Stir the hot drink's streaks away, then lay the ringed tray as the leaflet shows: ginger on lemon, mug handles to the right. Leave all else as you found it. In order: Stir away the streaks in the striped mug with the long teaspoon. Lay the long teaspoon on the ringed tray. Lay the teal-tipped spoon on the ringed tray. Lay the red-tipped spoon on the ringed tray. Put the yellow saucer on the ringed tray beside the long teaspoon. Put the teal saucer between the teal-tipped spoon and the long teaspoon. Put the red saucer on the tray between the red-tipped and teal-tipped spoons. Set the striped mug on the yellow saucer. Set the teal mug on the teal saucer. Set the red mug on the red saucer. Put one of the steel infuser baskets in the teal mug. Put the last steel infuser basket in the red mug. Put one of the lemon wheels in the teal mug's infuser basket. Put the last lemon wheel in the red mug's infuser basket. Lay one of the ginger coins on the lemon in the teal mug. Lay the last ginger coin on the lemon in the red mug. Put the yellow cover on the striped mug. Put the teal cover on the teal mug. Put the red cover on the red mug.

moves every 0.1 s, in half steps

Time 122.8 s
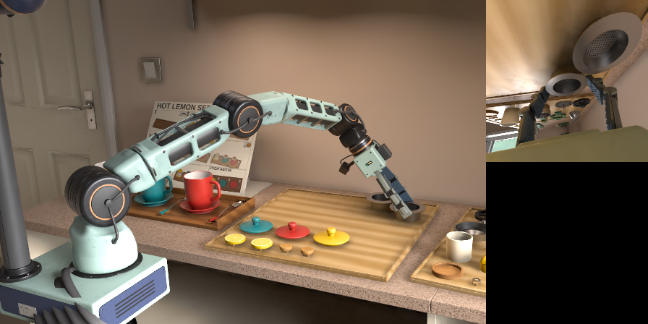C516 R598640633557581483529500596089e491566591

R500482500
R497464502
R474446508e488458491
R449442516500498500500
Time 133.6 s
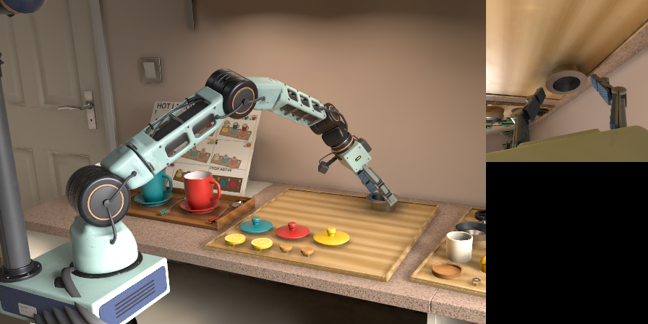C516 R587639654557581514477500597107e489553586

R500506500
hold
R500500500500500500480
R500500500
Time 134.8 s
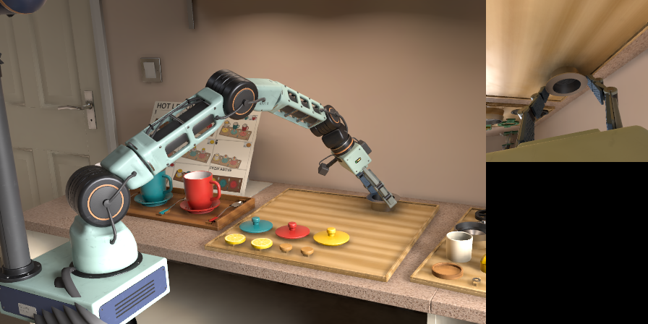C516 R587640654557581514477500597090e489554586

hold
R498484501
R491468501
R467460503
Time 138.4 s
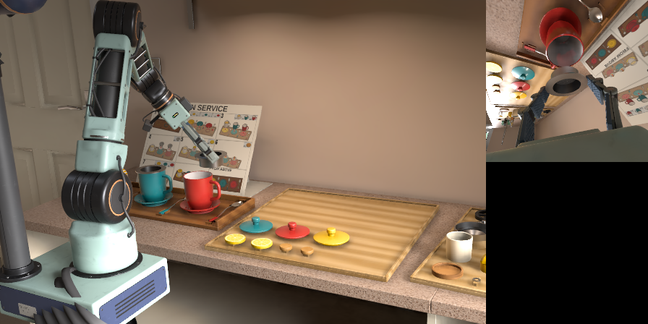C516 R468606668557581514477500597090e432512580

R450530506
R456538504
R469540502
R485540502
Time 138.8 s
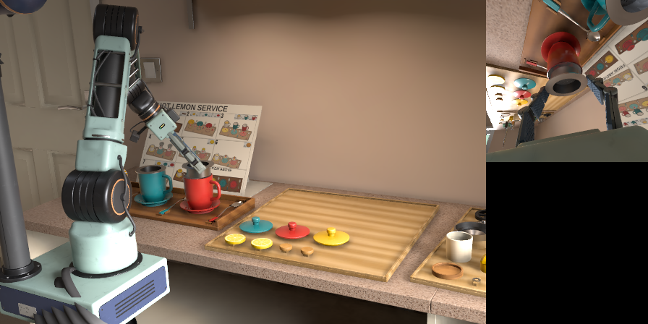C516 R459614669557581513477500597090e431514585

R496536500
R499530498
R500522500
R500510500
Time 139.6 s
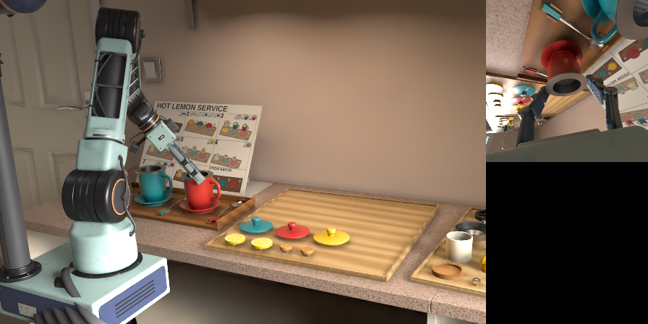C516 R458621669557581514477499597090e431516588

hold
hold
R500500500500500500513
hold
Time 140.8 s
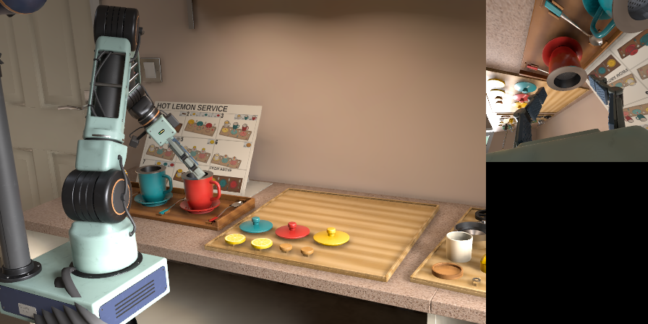C516 R459616668556582513477500597101e431514584

R527460443496500516500
R535482422494500522494
R541500411493502525500
R540512410493502527494
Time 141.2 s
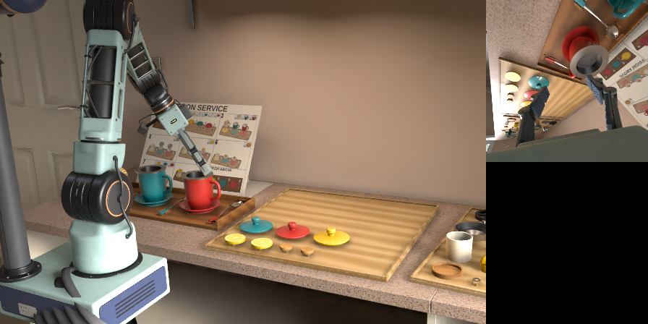C516 R466610652544589511477500597089e431507567

R538520411493500527500
R540522410493500525493
R538520411493500525500
R538520411492500526493
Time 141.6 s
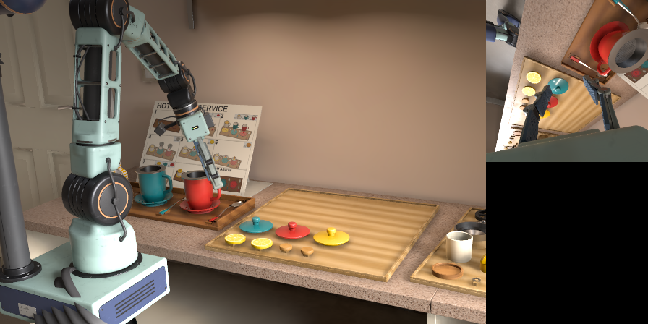C516 R473614635528596508477499597077e429505556

R540520410492500526500
R538524411492500526495
R539528415492500523500
R533534425493500520500
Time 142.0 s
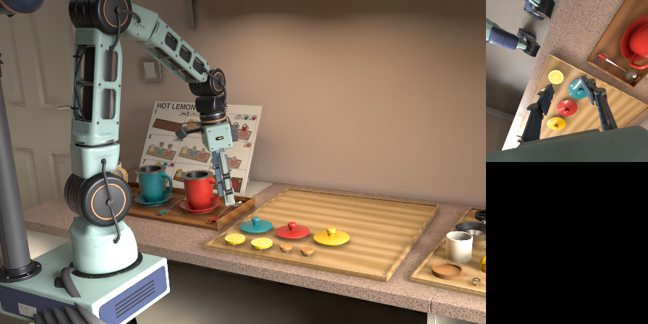C516 R483620614507600502477499597066e431504553

R523542448495500515500
R512542472498500508500
R504528491
R501512497
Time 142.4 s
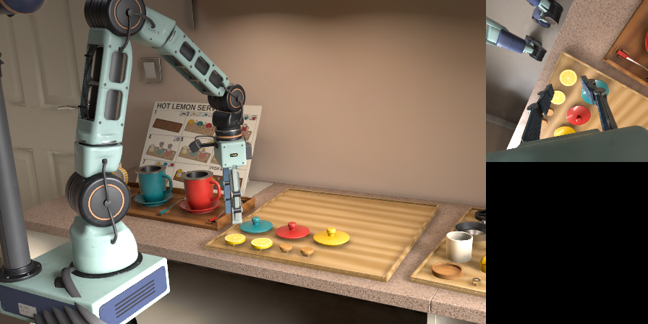C516 R486628606499600501477499597066e437506555

R498504501
hold
hold
hold
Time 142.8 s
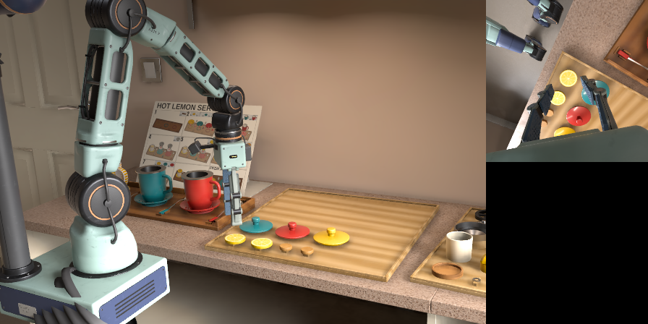C516 R486629606500600500477499597066e437506555

R501514502
R503532505
R503548505
R502554503
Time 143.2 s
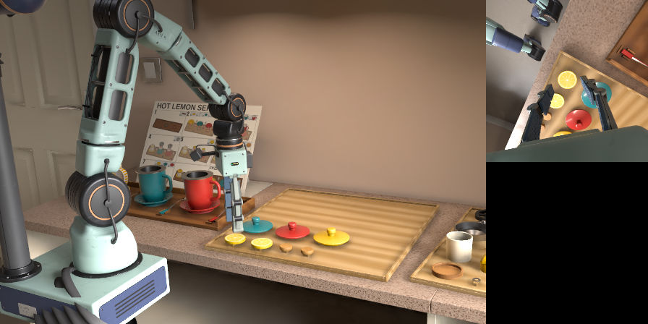C516 R486635607500600500477500597066e442507558

R499546503
R498532501
R500514500
R500504500
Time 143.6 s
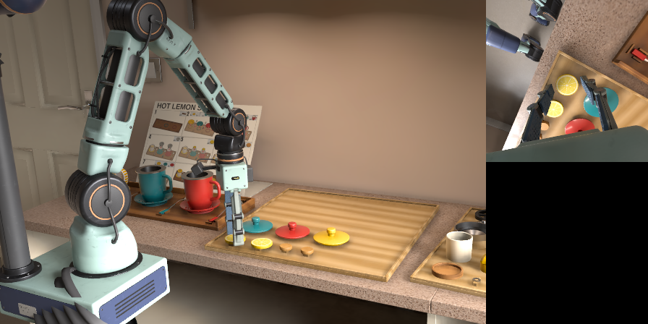C516 R486642607500600500477500597066e446509561

hold
R500500500500500500480
hold
hold
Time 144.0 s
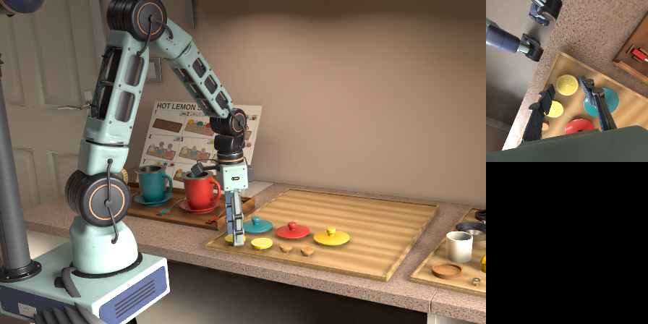C516 R486642607500600500477500597056e446509561

hold
hold
hold
hold
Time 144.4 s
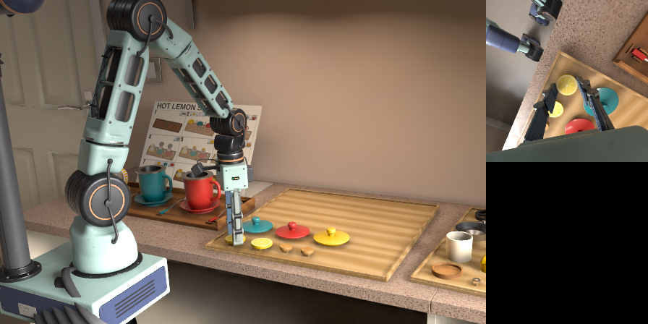C516 R486642607500600500477500597048e446509561

hold
R500484500
R498466501
R493442508
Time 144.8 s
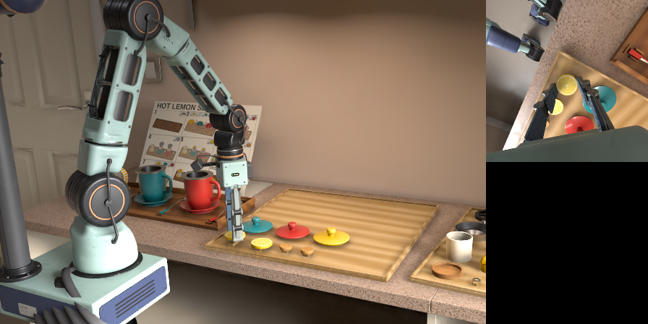C516 R486639607500600500477499597048e444508560

R488424519
R473418534
R462424550
R452440565
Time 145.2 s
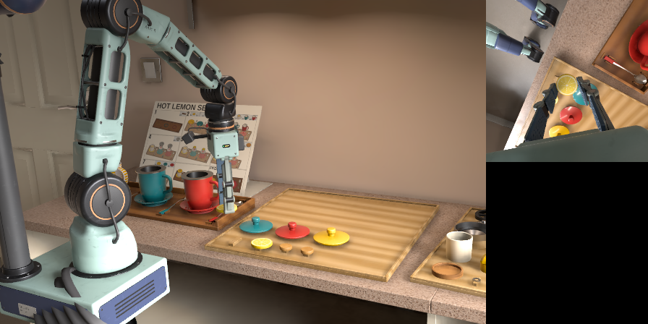C516 R481622614500600501477499597048e435505555

R445454573498500501500
R441468578
R440476581
R437482583
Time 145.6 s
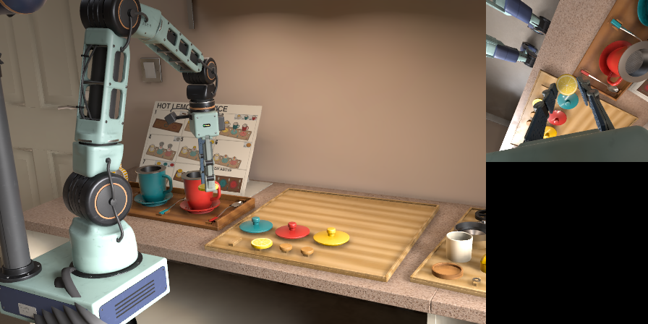C516 R469614631500600500477500597048e434506560

R435488584
R436490585
R436490585
R435492584502500499500
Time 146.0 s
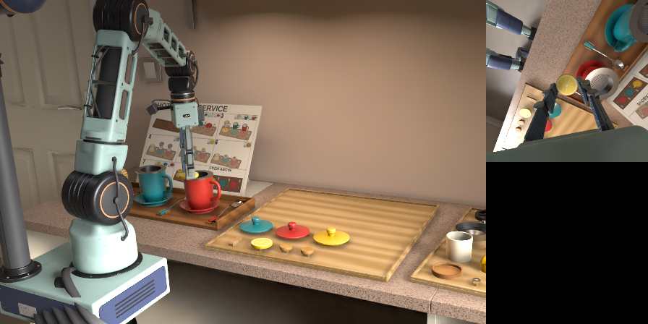C516 R455611650500600499477501597048e437509570

R439492582
R437490583
R437492583
R439492582
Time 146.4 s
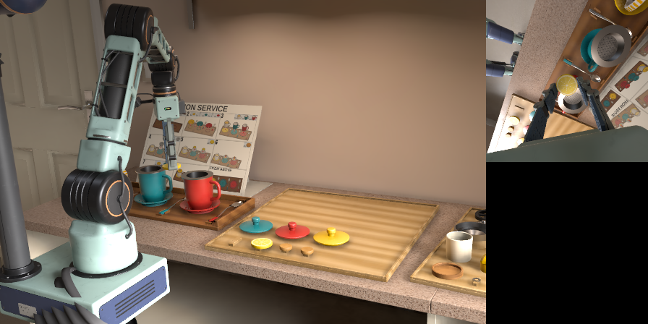C516 R441609668500600499478501597048e438515584

R437490583
R437490583
R439492579
R450494566
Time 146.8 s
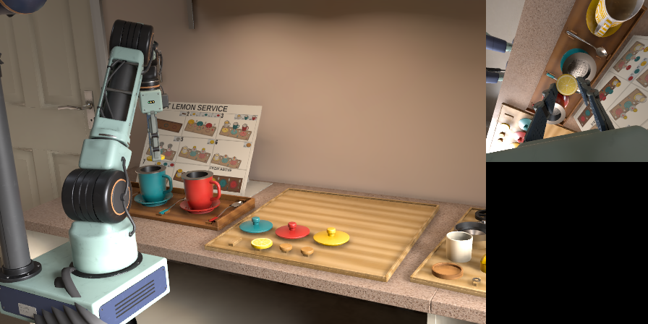C516 R428607686500600499478501597048e435525600

R465496548
R483496526
R493498511
hold
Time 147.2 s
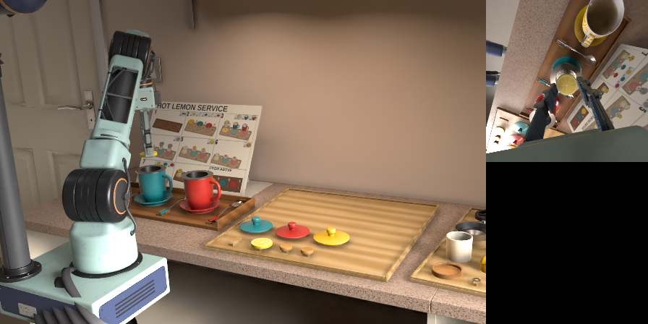C516 R423606693500600500478500597048e432530606

R498500501
hold
R500500500
hold
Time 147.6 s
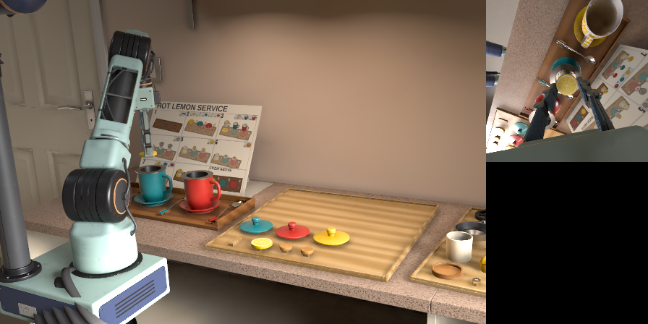C516 R422606693500600500478500597048e432530606

hold
R503514498
R506526494
R504536495
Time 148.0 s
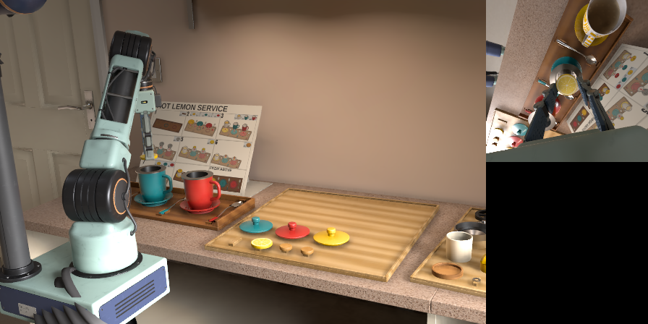C516 R423609692500600500478500597048e433530606

R503536498
R502530499
R502522499
R500512500
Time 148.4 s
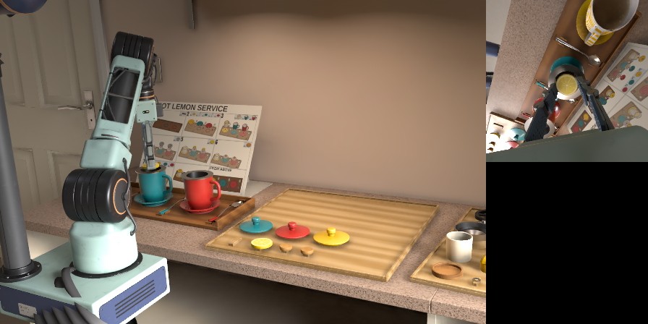C516 R423616692500600500477500597048e434531606

hold
hold
hold
R500500500500500500513
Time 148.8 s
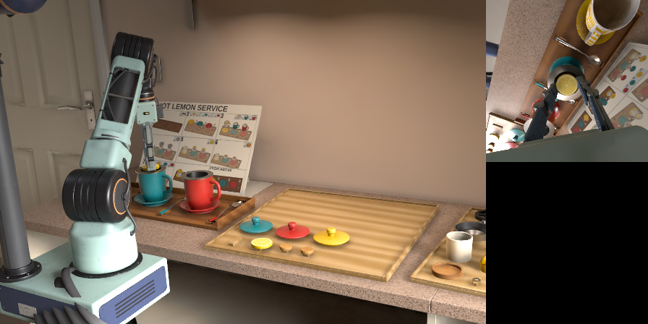C516 R423616692500600500478500597048e434531606

hold
hold
hold
hold
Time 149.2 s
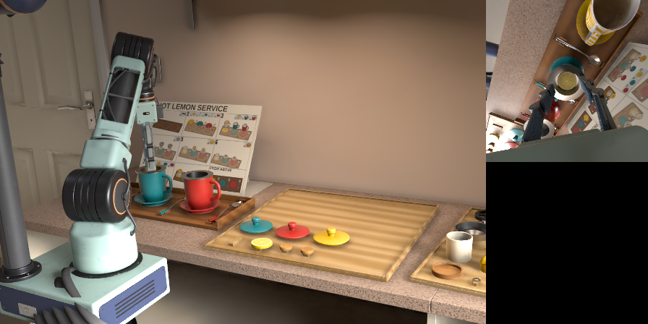C516 R423616692500600500478500597061e434531606

hold
hold
hold
R502486499
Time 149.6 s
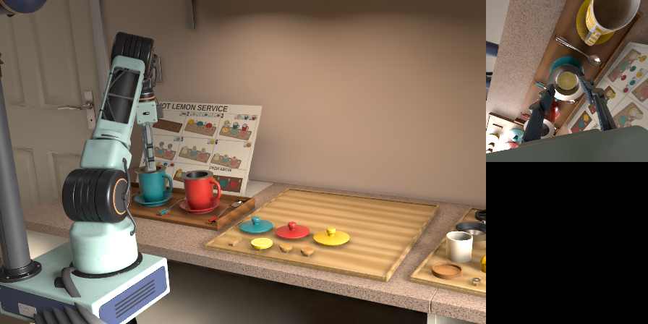C516 R423616692500600500478500597061e434531606

R506474494500502500500
R521474476500512500500
R537484456500524500500
R549492441500530500500
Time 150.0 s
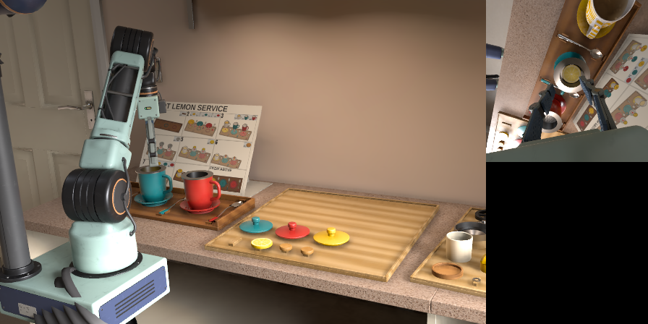C516 R428611687500600500487500599061e435526601

R555496436500534500500
R557498435498536501500
R558500432498536501500
R559500431499536498500
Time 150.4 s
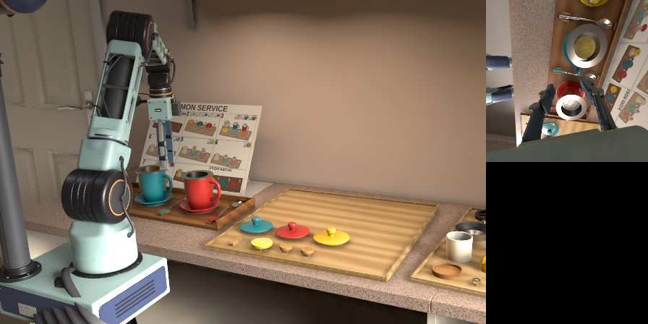C516 R440611672500600501513499599061e437517588

R557498435499536498500
R559500434497538499500
R558500432498536501500
R558500432500536500500
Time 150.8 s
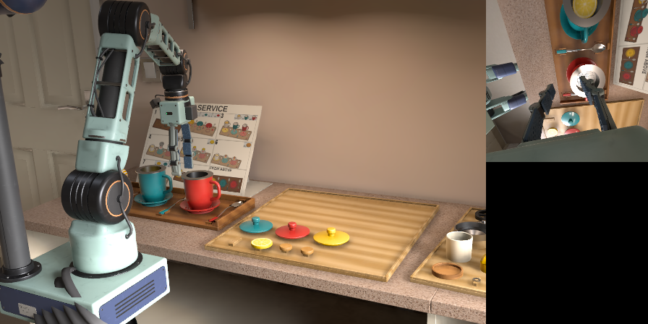C516 R453611658500600501540500592061e437511576

R556498433499536498503
R559500434497536499503
R557500435498536501500
R559500431498536501500
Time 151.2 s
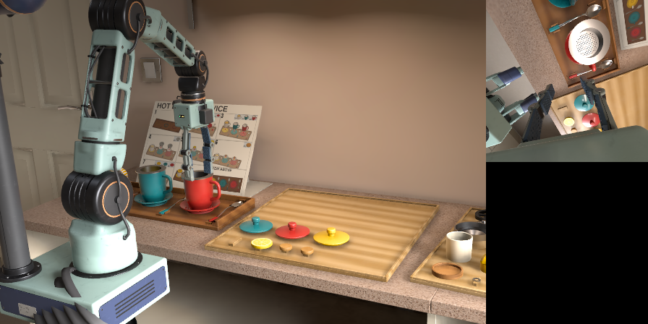C516 R465611643500600501564500577064e435508567

R558498432499536498500
R557500435499536498500
R555500436498536501500
R557500435498536501500
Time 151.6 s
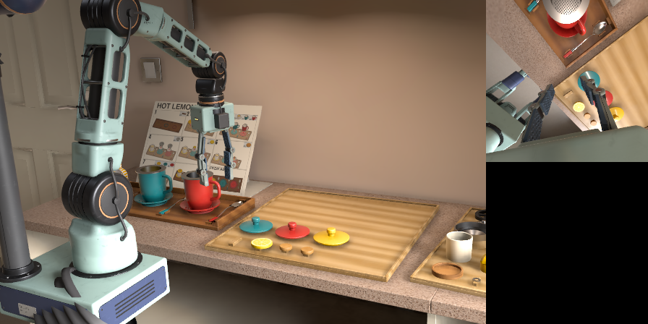C516 R476611630500600501580500559064e434506560

R559500434499536498500
R556502433499534498500
R558504432499536498500
R557512435498536501500
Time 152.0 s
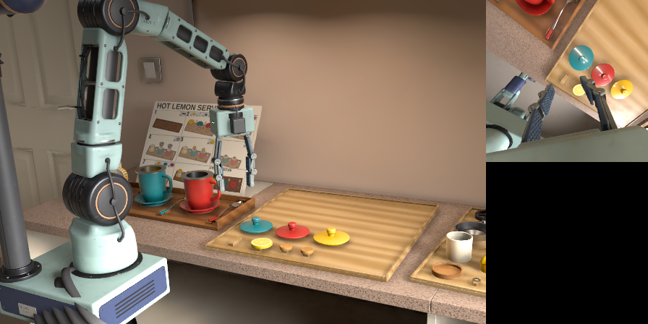C516 R490611613500600501595500533064e434505555

R557524435498536501500
R552544442499532498500
R543560450499526498500
R526564469499516498500
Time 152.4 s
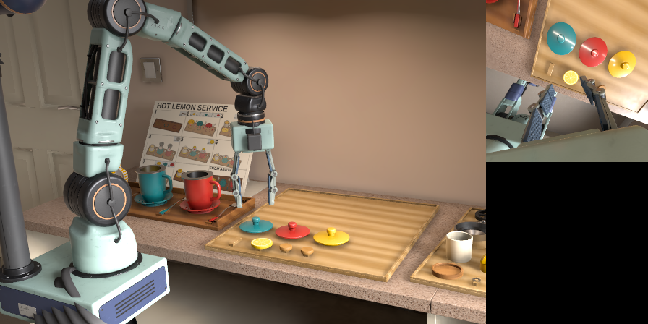C516 R501620600500600500600500509064e439506556

R513556486499508498500
R502534496
R500514500
hold
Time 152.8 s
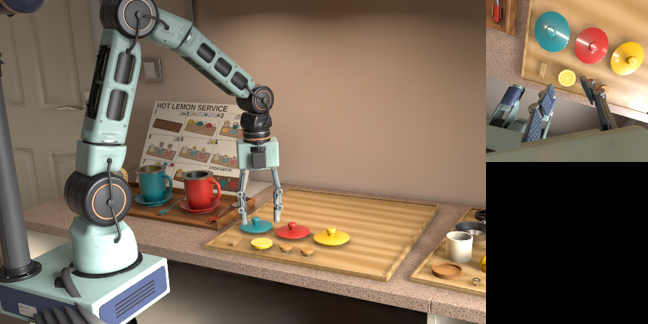C516 R503628598500600500600500505064e443507559

hold
hold
R499516498
R501532497
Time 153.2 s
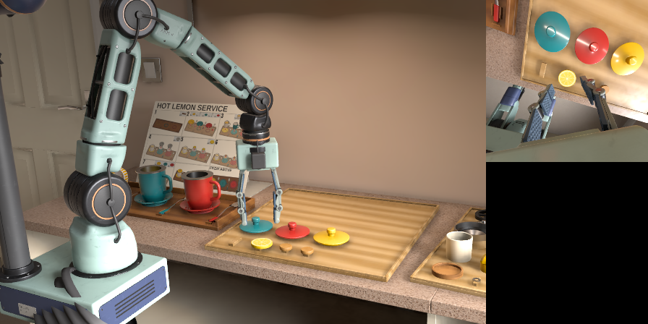C516 R502630598500600500600500505064e443508559

R501548497
R499556498
R499546498
R499530498
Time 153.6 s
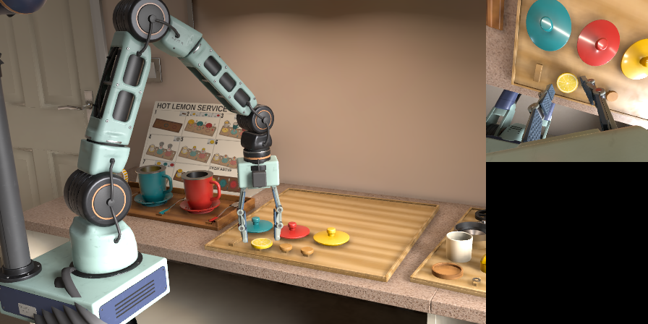C516 R502640597500600500600500505064e448510563

R500514500
hold
hold
R500500500500500500483
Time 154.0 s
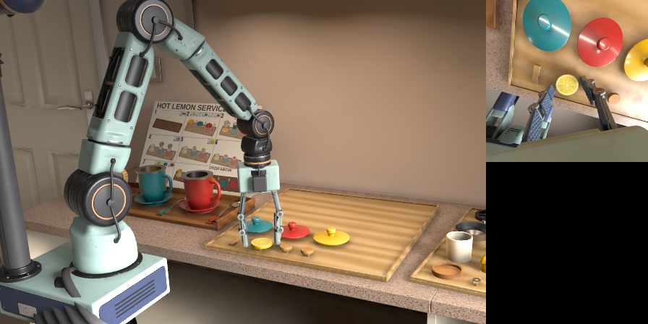C516 R502642598500600500600500505064e449511564

R500500500
hold
hold
hold
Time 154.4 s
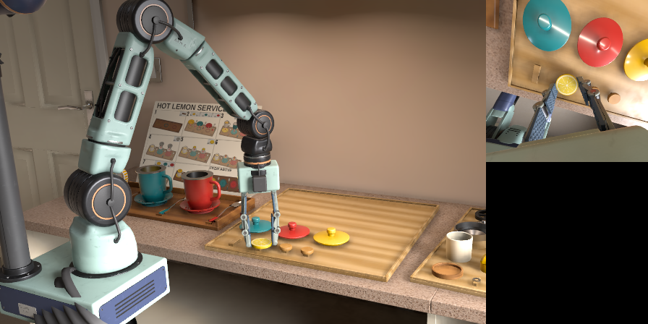C516 R502642597500600500600500505049e449511564

hold
hold
hold
R500482500
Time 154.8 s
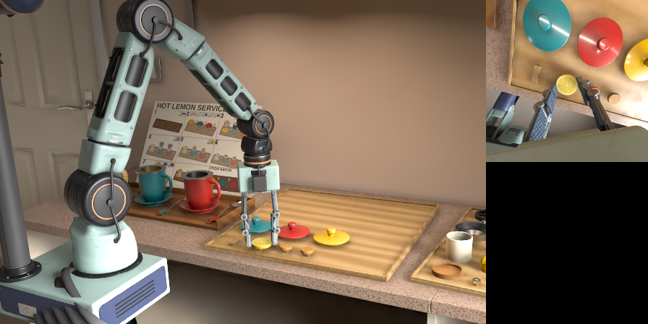C516 R502642598500600500600500505048e449511564

R497464506
R486444524
R473436546
R460442567
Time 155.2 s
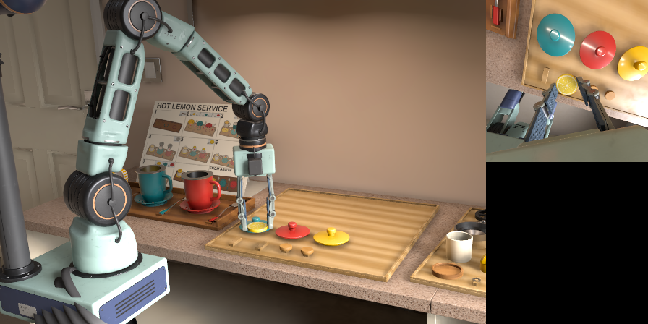C516 R499631603500600500600500505048e443508561

R452456581
R447466588
R446468591
R446468591
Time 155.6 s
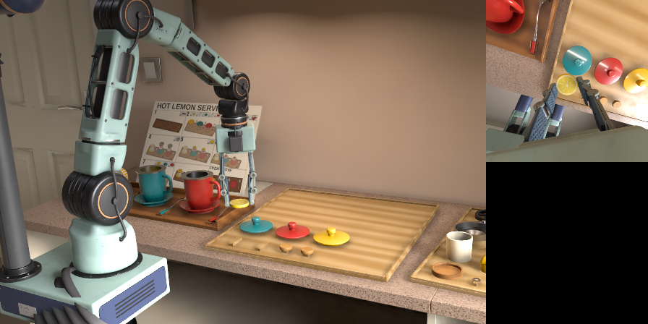C516 R488622622500600500600500505048e439508564

R447470588
R447470588
R446470591
R445470592
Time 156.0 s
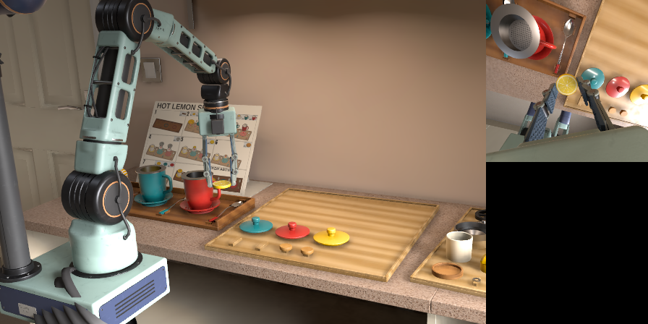C516 R477615642500600500600500505048e438510571

R445468592
R445468592
R449472587
R457476573
